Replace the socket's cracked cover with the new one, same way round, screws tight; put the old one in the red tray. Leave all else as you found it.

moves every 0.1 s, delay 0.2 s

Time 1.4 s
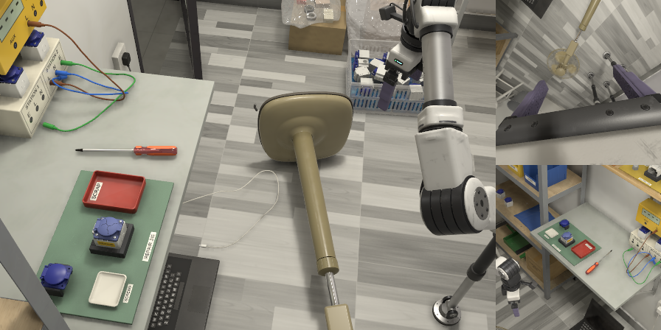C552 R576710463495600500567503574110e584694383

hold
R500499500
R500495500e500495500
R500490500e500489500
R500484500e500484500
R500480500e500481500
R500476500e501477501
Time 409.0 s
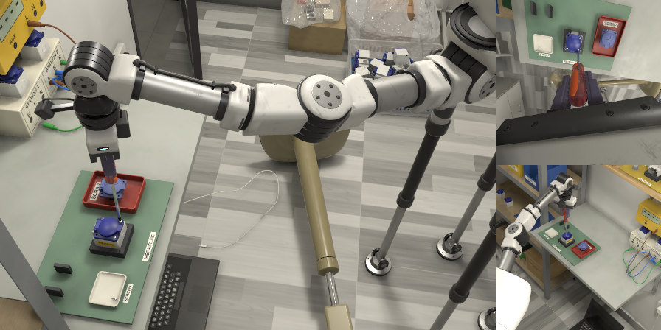C552 R438707412495600498478500598022e528673416

R499498500
R499496500500497500500
R500496501501478500500
R500497501503457500500
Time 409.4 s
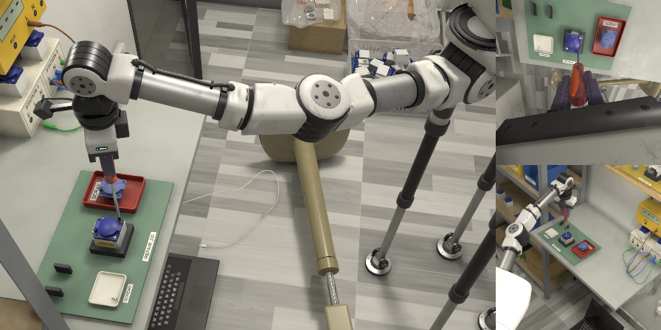C552 R438706412496600499478501598022e528673417

R500500501503445500500
R499500500503443500500
R499500501503443500500e500499501
R500500500503443500500
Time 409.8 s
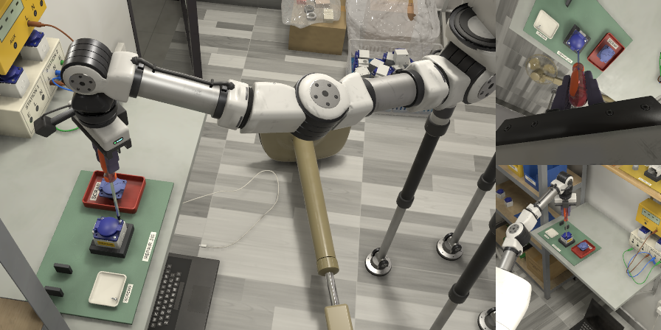C552 R438705412495600499420497560022e527673418

R500499500503443500500
R499500500504443500500
R499500500504443500500
R499500500503443500500
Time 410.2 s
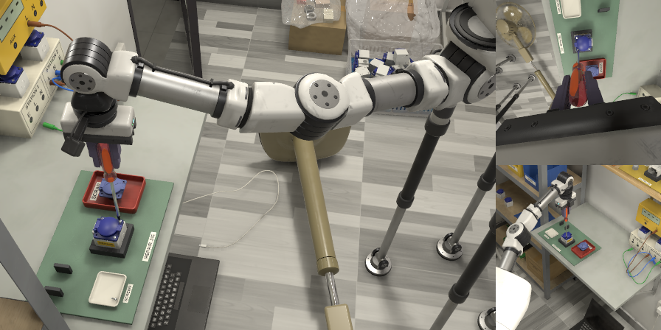C552 R438705412495600499402495483022e527673418

R500500499503443500500e499498501
R500500500504443500500
R500499499504443500500
R500499499504443499500
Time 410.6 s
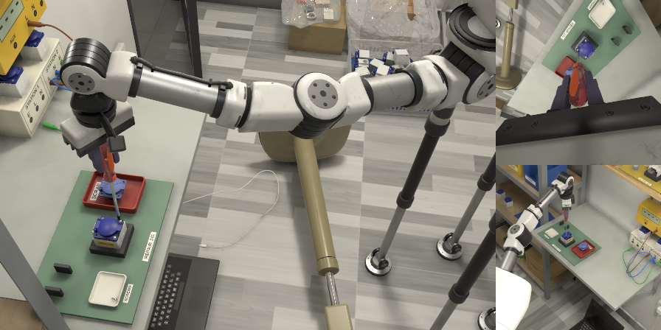C552 R437705412495600499444496417022e527674418

R500500499503443499500
R500500500503443500500e500501498
R500500499503443500500
R501500498504443500500
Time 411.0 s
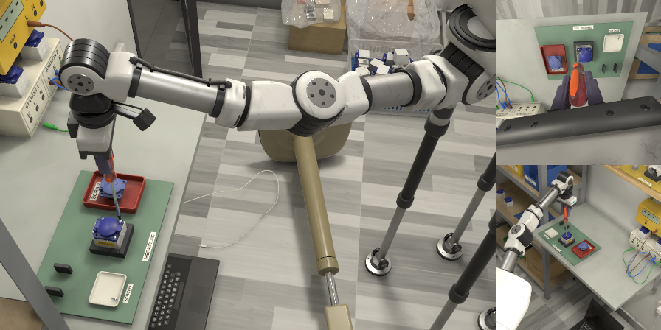C552 R437705412495600499522500402022e526674419

R501501499504443500500
R501500499503443500500e502501496
R501500500503443500500
R502499500503443500500
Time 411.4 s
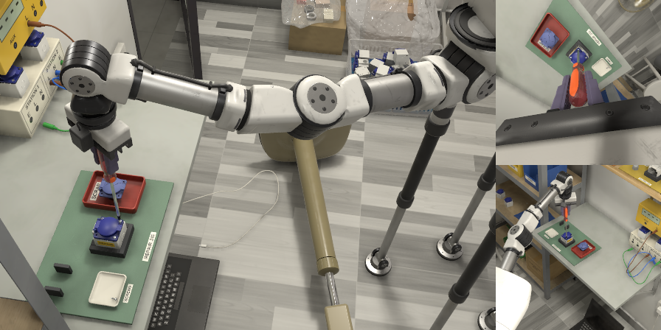C552 R438705411495600499580503441022e526675419

R501500500504443500500
R501500500504447500500
R501500500502465500500
hold
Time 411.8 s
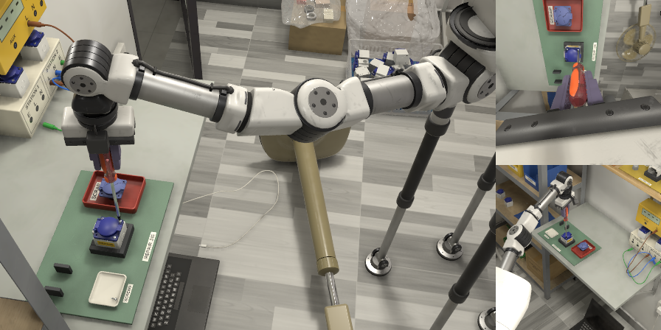C552 R438705411495600499598505517022e527676418

hold
R500500501500500500500
hold
hold
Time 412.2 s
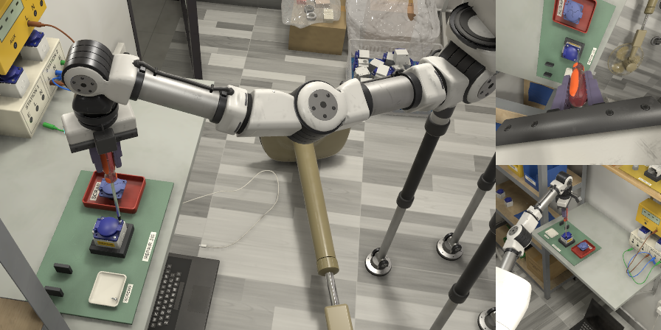C552 R438705411495600498593505538022e527677418

R500500500
R500501501
R499504501
R499506500e503501497
R500508499
R500508499500503500500
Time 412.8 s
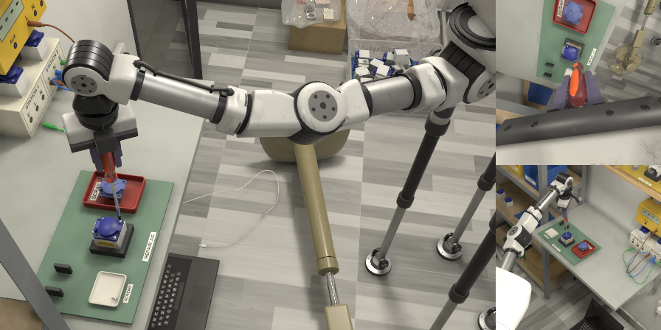C552 R438706412495600498593505538022e527677417

R499509499499522500500
R498509499498543499500
R497509500497555499500
R498509500496558499500
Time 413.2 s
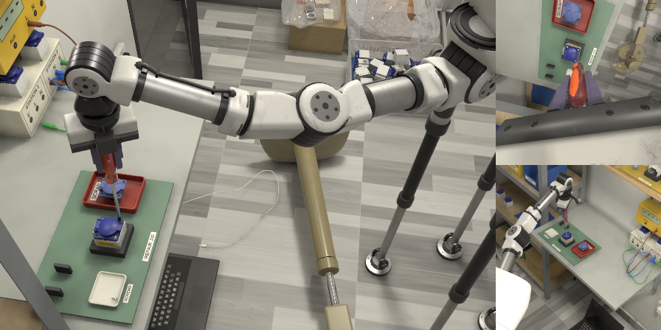C552 R438707412494600498598506519022e527677417

R498509500497559500500
R498509500497559499500e502500499
R498509500497558499500e501500500
R499509501497558499500e500501499
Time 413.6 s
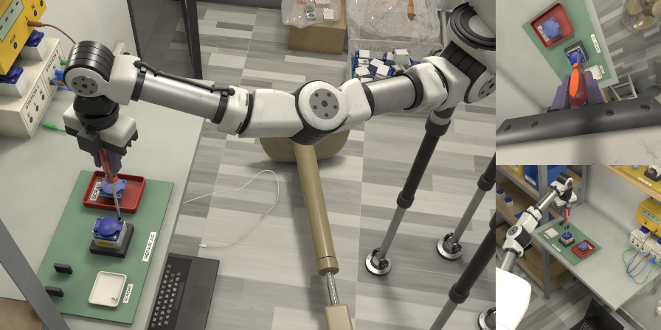C552 R438707412494600498587504451022e527677417

R499509501497559499500e502502498
R499509500497559499500
R499509500497558499500
R499509500497558499500
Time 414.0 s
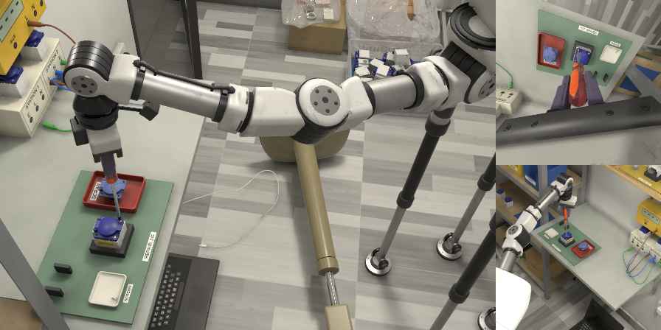C552 R438707412494600498514499401022e527675417

R500509500497559499500
R500509500497559499500
R500509500496559499500e500500497
R499509500496558499500e501499498
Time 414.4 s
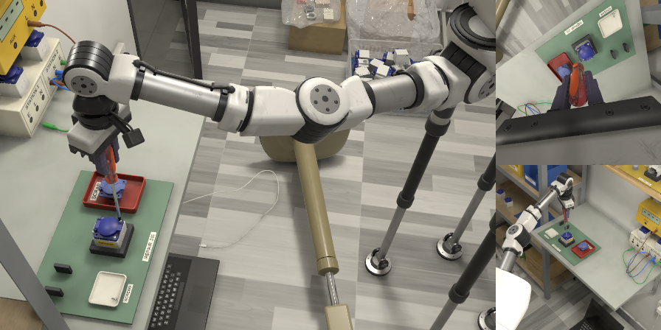C552 R438707412494600499438495422022e527675417

R499509499497558499500
R499509499497558499500
R499509499496559499500
R499509499496559500500
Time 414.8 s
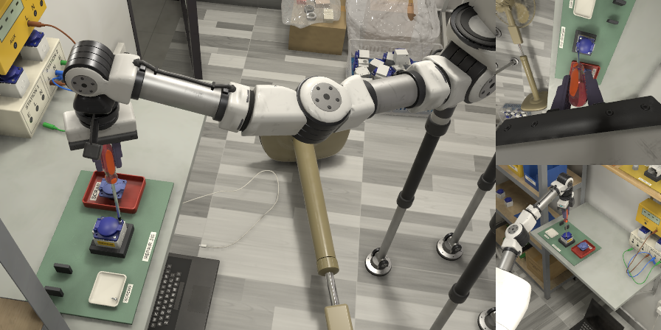C552 R438707412495600499402495481022e528674417

R499509499496558500500
R498509499497558500500e502501497
R498509499497559500500e501500497
R498509499497555500500e501501497
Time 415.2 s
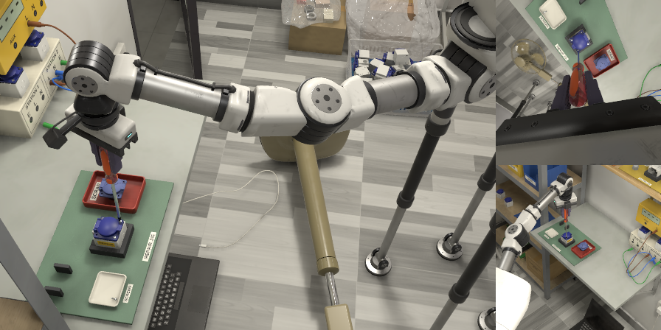C552 R438707412495600498425497566022e528674416

R498509500498536500500
R498509499499515500500
R498509499500504500500
hold
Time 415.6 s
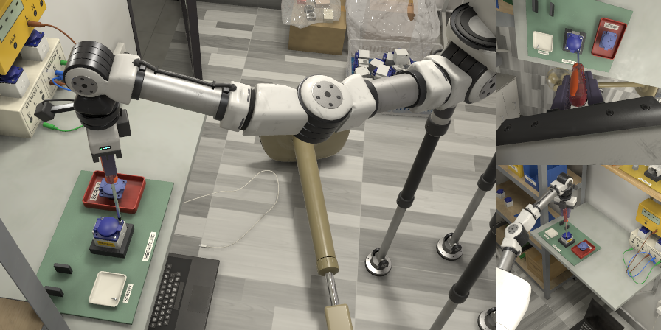C552 R438707412495600498477501597022e528673416

hold
R498505500
R498501500
R498498500
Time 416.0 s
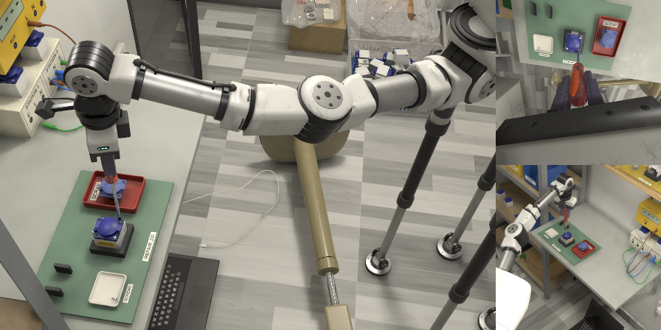C552 R438707412495600498478501598022e528673416

R499496500501497500500
R500495500501478501500
R500497500502457500500
R500499501503445500500
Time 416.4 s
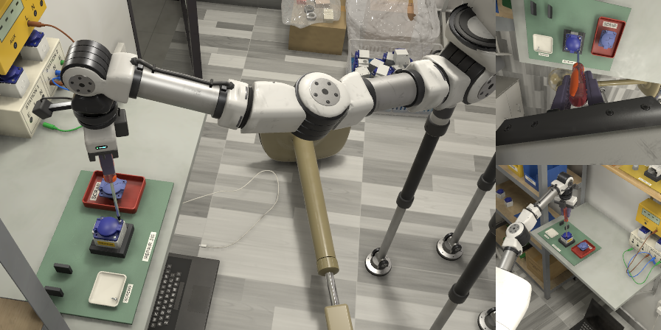C552 R438705412495600498467500595022e528673417

R499500502504443500500
R500500500503443500500e500499500
R500500500503443500500
R499500500503443500500
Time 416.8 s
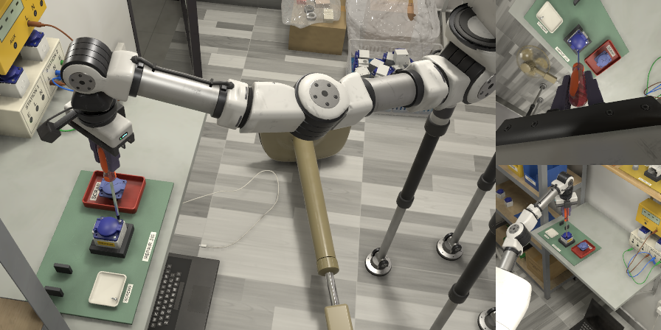C552 R438705413495600499415497552022e527673418

R499501500504443500500
R499500500504443500500
R500500500503443500500e500498500
R500499500503443500500
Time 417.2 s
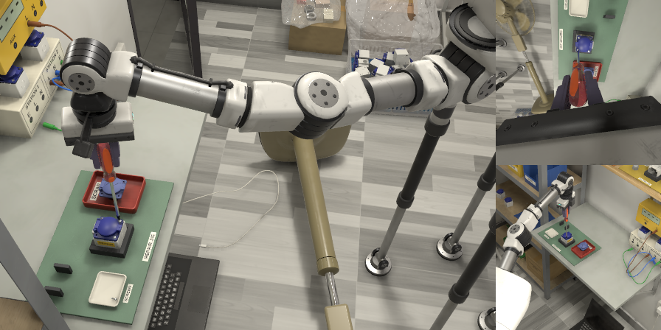C552 R437705412495600499407495464022e527674418

R500499499504443500500
R499500499504443500500
R500501499504443499500
R500500500503443499500
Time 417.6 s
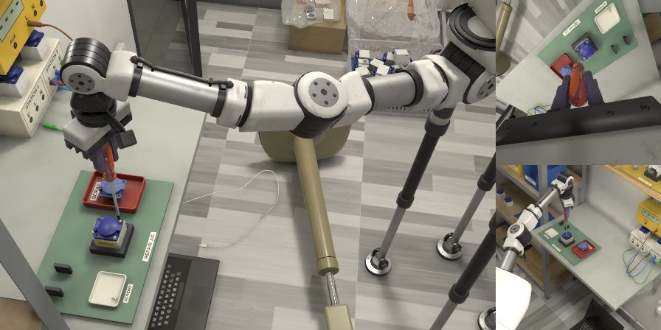C552 R437705412495600499462497407022e527673419

R500500499503443500500
R500499499503443500500e503500497
R501500498504443500500
R501499499504443500500
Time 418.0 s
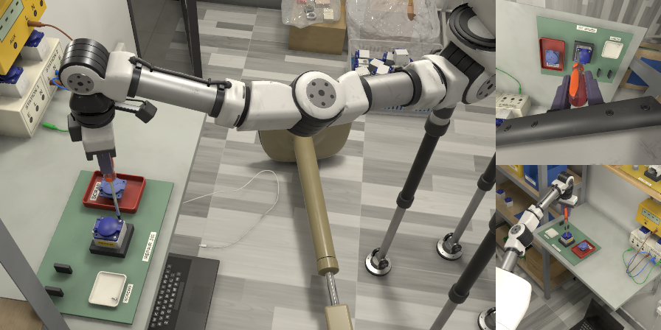C552 R437706412495600499541501409022e526674419

R501501500503443500500
R501500500503443500500
R502500500503443500500e501501497
R502499500504443500500
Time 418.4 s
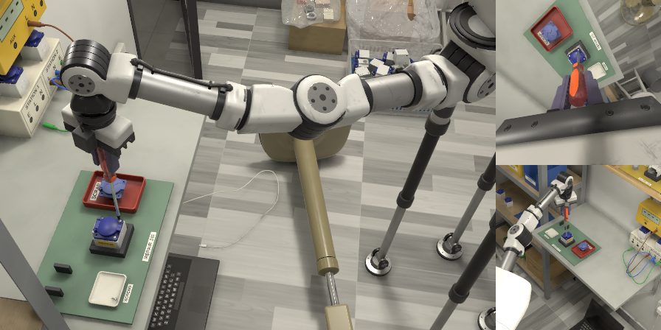C552 R438706412495600498591504458022e526675418

R501499500503447500500
R500500500502465500500
R500500500501486500500
hold
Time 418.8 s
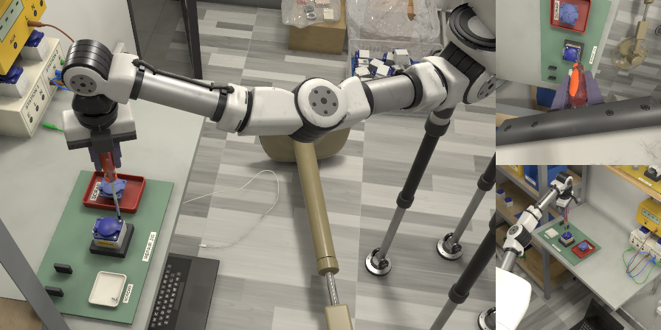C552 R438705412495600499594505532022e527676418

hold
R500501500500500500500
R500502500
R500504500
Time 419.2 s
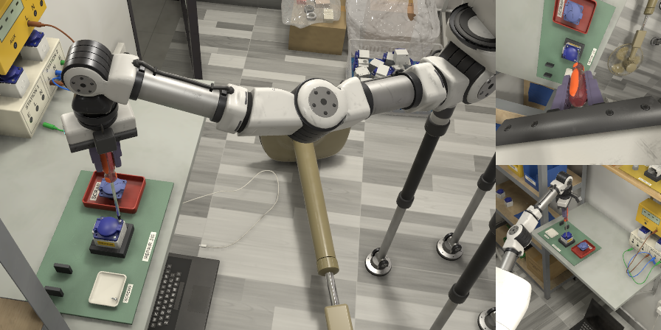C552 R438705411495600499593505537022e527676418

R500506500
R500507500
R500508500500503500500
R499509499499522500500
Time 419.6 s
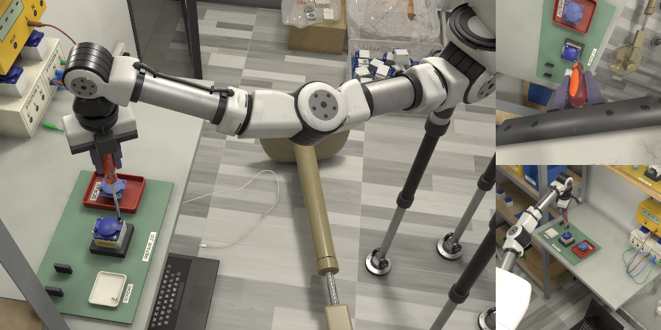C552 R438707412495600499593505538022e527677417

R498509499498543499500
R497509500497555499500e501497501
R497509500496558499500
R498509500497559500500
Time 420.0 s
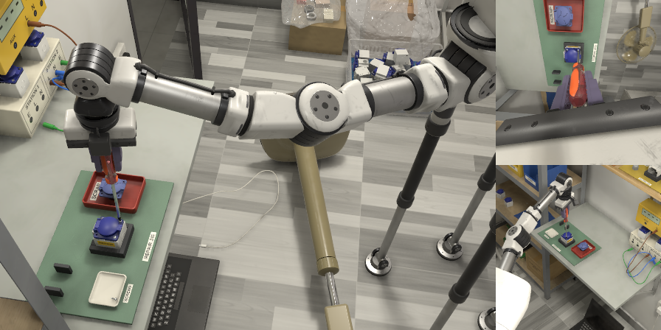C552 R438707411495600499600505500022e527677417

R498509500497559499500
R498509500497559499500
R499509501496558499500
R499509501497558500500
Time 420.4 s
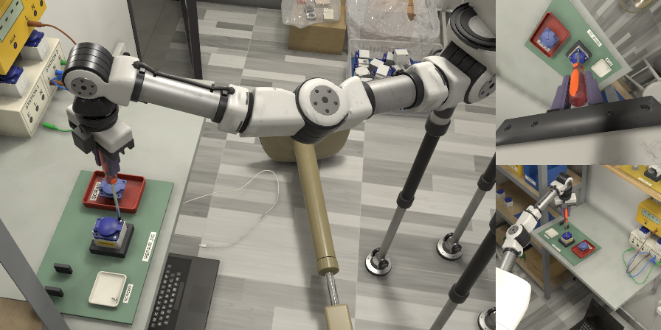C552 R438707412495600499568503427022e527676417

R499509500497559499500e502501498
R499509500497559499500e501499498
R499509500497558499500
R499509500497558499500
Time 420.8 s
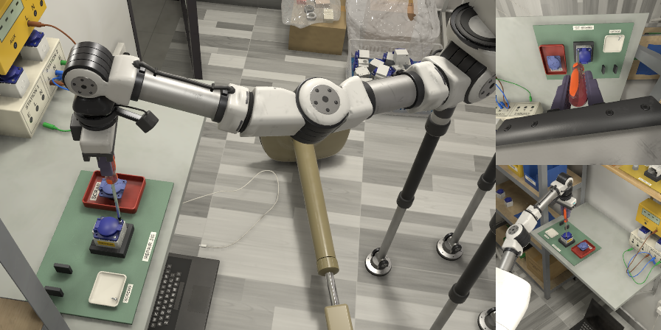C552 R438707412495600499494498400022e527675417

R499509500496559499500
R500509500496559499500
R500509499497559499500
R500509499497558499500e502501497
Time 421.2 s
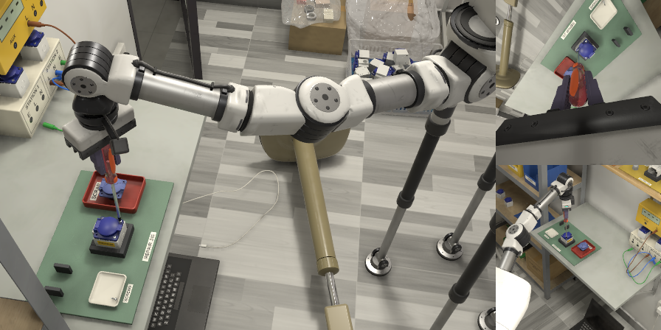C552 R438707412495600498423495436022e527675417

R499509499496558499500e503500498
R499509499496559500500e502501496
R499509499496559500500
R498509499496558500500
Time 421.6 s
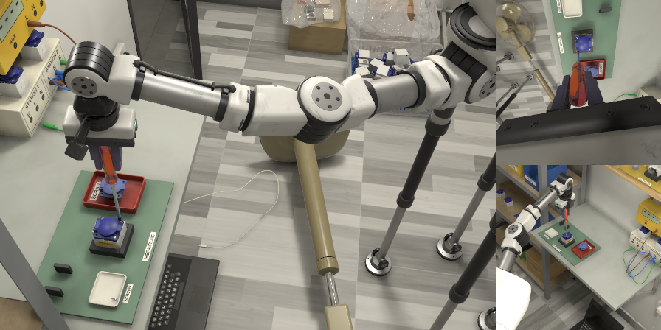C552 R438707412495600499401495512022e528674416

R498509499496558500500
R498509499496559500500
R498509499497555500500
R497509499498536500500
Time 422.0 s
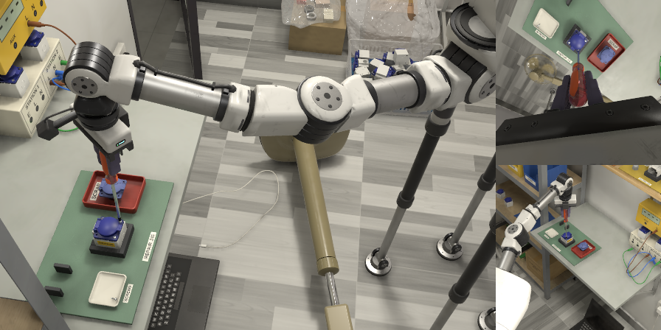C552 R438707412495600499440498580022e528674416

R497509500499515500500
hold
hold
R498505500
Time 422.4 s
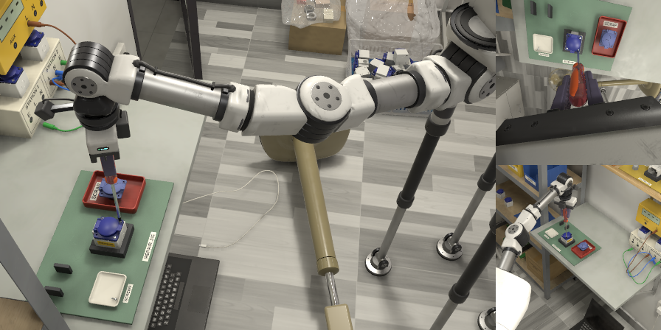C552 R438707412495600498478501597022e528674417

R498501500
R498498500
R499495500500497500500
R500495500501478501500e500495499
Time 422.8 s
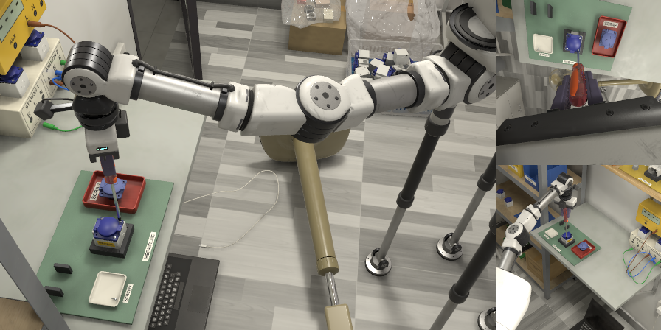C552 R438707412496600498478501598022e527674417

R500498500503457501500e501497497
R500500500504446500500
R499500501504444500500
R499500501503443500500
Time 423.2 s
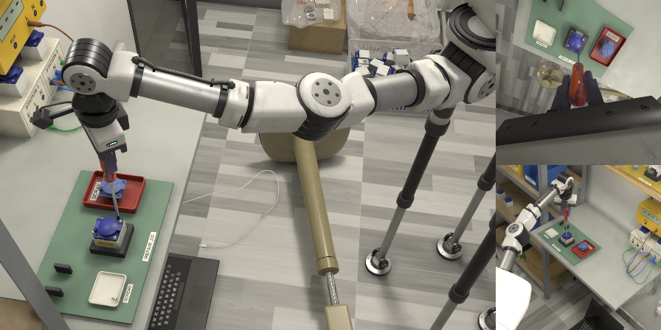C552 R438706412495600499434498575022e528673417

R500500501503443499500
R500500500503443499500e499498504
R499500500503443500500
R499500500503443500500
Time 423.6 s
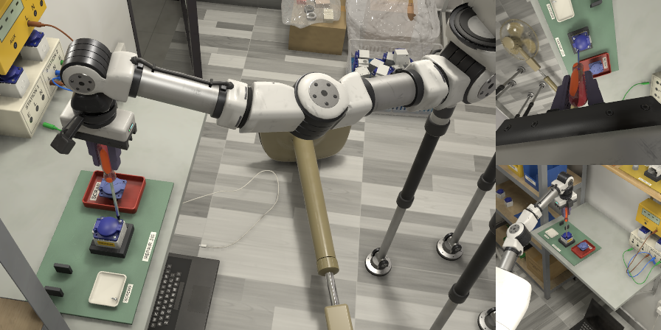C552 R438706412496600499401496514022e527673418

R500500500504443500500
R500500499503443500500
R500500499503443500500e500498500
R499499500503443500500
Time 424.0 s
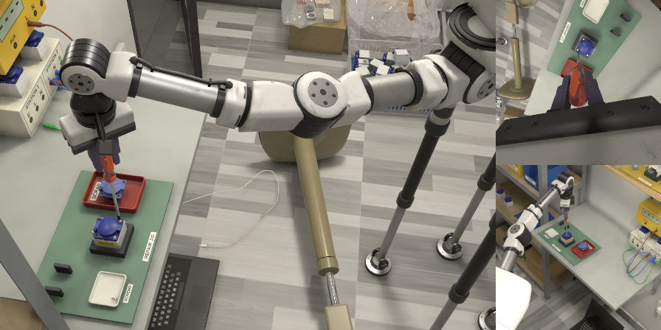C552 R437706412495600499422496438022e527673419

R500499499504443500500
R500500500504443500500
R501501499504443500500
R500500499503443500500
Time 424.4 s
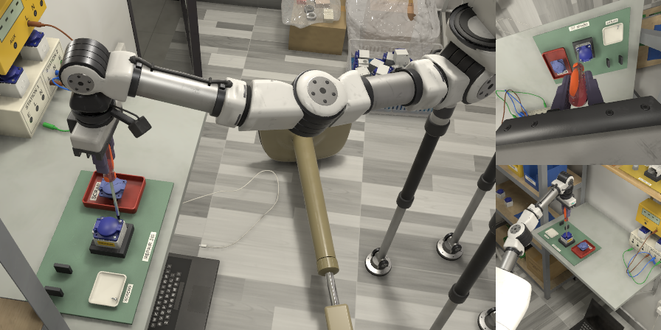C552 R437706412495600499502499400022e526673419

R501500499503443500500e500499498
R501499500504443500500
R501499499504443500500
R501500499504443500500
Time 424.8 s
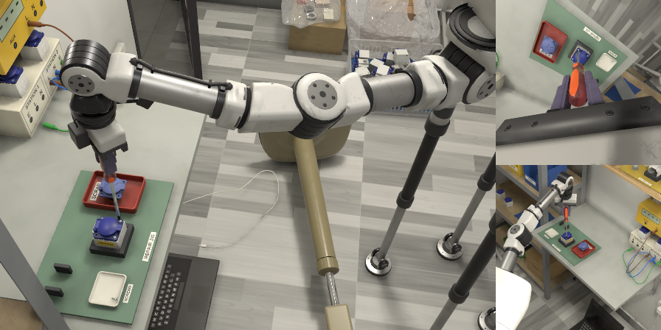C552 R437706412495600498567502425022e526674419

R501500500503443500500
R501500500503443500500
R501500500503446500500e501500498
R501500500503465500500
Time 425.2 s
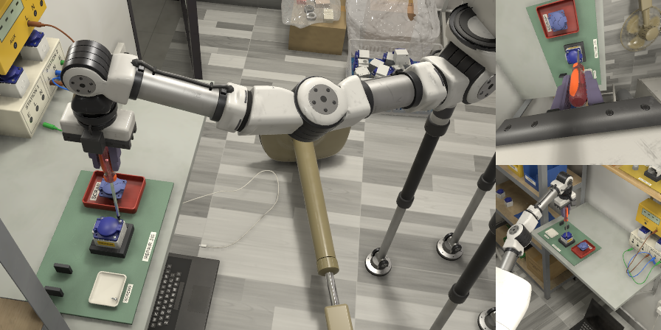C552 R438705412495600498600505497022e527675418

R501499500501486500500
hold
hold
hold
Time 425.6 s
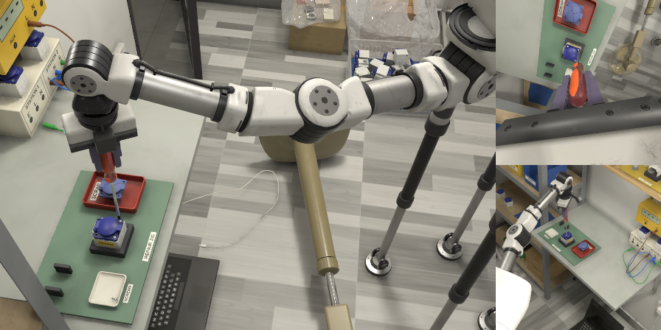C552 R438705412495600499592505538022e527675417

R501500499
R501501499
R501502499
R500504500
R500507500
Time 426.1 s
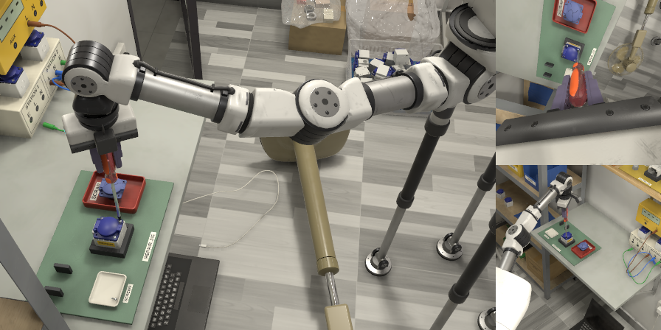C552 R438706411495600498593505538022e527676417

R499509500
R499512500500502500500
R498512500499514499500
R497512499499528499500
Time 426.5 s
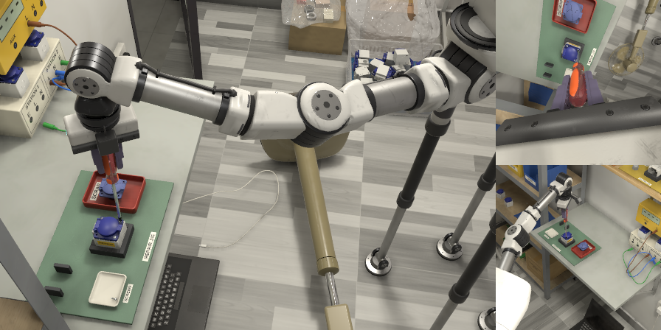C552 R439707411495600498593506537022e528677416

R497512499498536499500
R497512500498536499500
R497512500499527499500
R498512500500517499500
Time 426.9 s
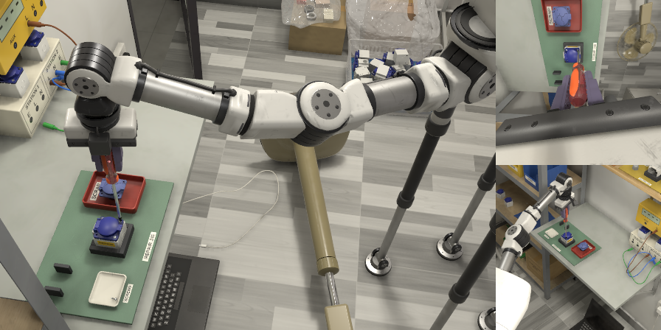C552 R438707411495600498600505493022e527677416

R498512500500512500500
R498512499500511499500
R497512499500511499500
R497512500500511499500
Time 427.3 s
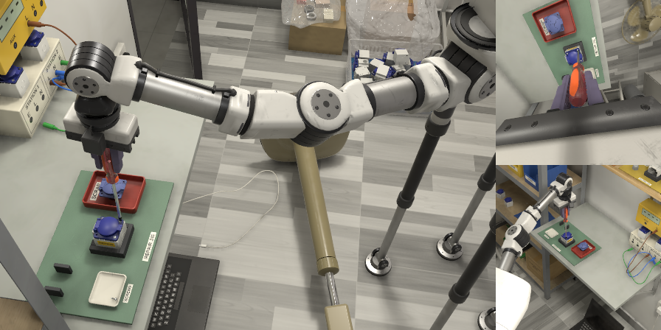C552 R439707412494600498597505474022e527677416

R498512500500511499500
R498512500500511500500
R498512500500510500500e501503495
R497512499500510499500
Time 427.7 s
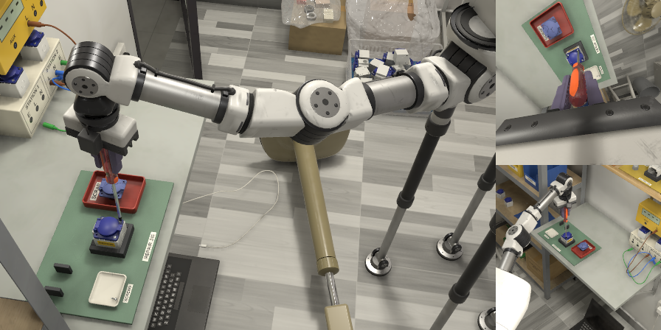C552 R438707412495600498592504460022e527676417

R497512499500511499500
R498512500500511499500
R498512500500511500500
R498512500500511499500
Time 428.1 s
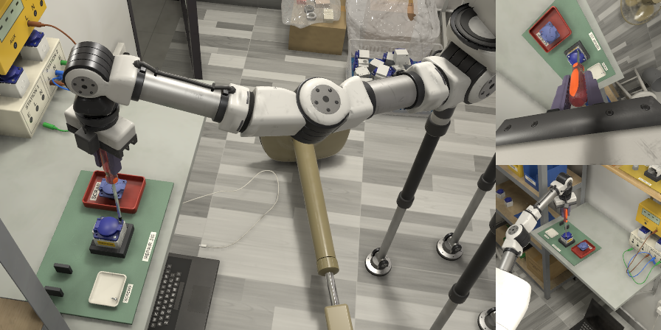C552 R438707412495600498584503446022e527675417

R497512500500511499500
R497512500500511499500
R498512500500511500500
R498512499500510500500
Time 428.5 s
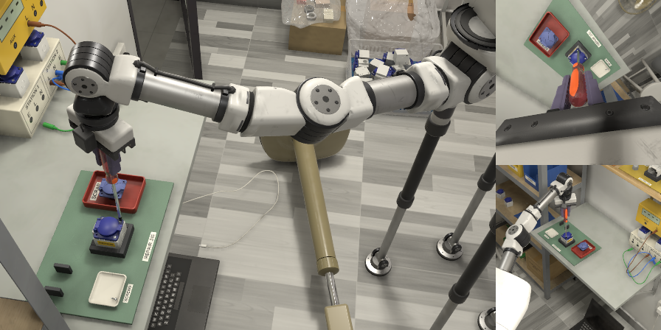C552 R438707412495600498575503434022e527675417

R498512499500510499500
R497512500500511499500
R497512500500511499500
R498512500500511500500
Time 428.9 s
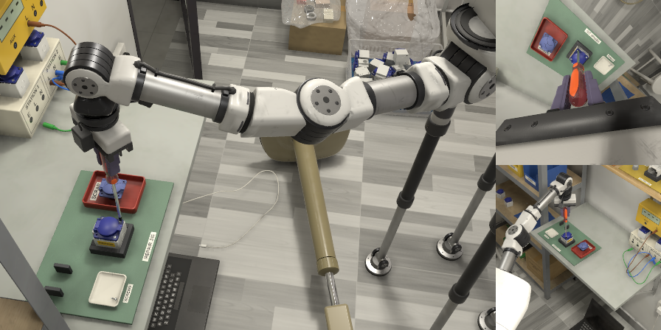C552 R438707412495600498565502424022e527676417

R498512500500511500500
R498512500500511499500
R497512500500510499500
R497512500500511499500
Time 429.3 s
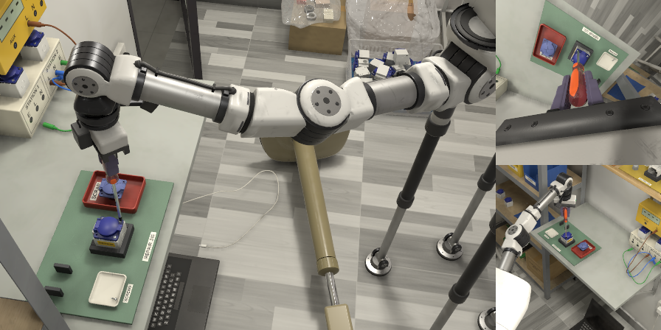C552 R438707412495600498550501414022e527676417

R498512499500511500500
R498512499500511500500
R498512499500510499500
R497512500500511499500
